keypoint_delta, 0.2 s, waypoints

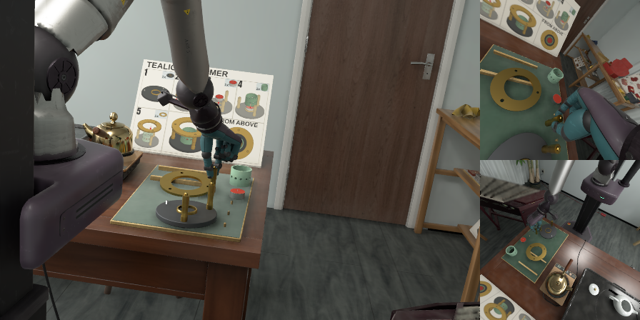R -16 392 1218, 3 100 4, 53 -5 84, 3, tips 15 33 125, 16 57 126, 6 45 63, -10 43 56, -22 42 50. Camera 1271, 3 28 96, 99 -11 0

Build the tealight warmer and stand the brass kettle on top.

R461498479502499504490499500t501512496i502487495m500500500r500500500l500500500
